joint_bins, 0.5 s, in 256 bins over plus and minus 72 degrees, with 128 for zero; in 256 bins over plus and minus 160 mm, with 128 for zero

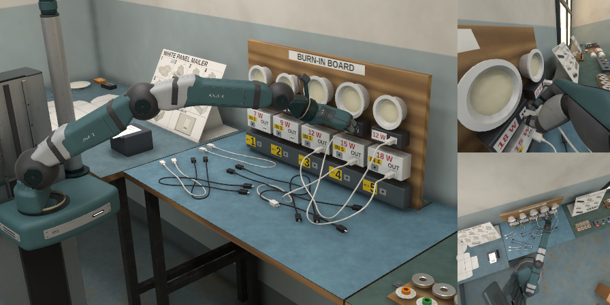R joints -49 55 43 23 65, 591 671 208, -5 78 -62, 100 5 -2, 2, tips 14 35 124, 15 60 126, 7 45 63. Torso joints 473. Base. Camera 1492 -678 802, -66 65 -38, 71 70 -5

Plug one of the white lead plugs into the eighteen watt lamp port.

127 131 122 131 128 0 128 128 128 128 128 128 128 128 128 128 128 128 128
